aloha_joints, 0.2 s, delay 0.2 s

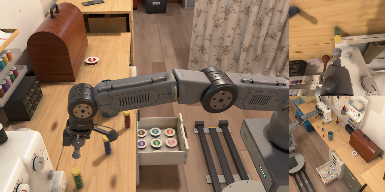R joints -11 68 -1 25 1 72 0, 767 129 894, 24 4 -97, -18 98 0, 40. Torso joints 395. Base. Camera 572 615 1470, -1 -80 -60, -100 2 -1
[-0.186, 1.194, -0.021, 0.437, 0.017, 1.265, -0.003, 1.00, 0.395, 0.000, 0.000, 0.000]

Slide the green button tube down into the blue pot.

[-0.189, 1.238, -0.016, 0.467, 0.020, 1.145, -0.005, 1.00, 0.395, 0.000, 0.000, 0.000]
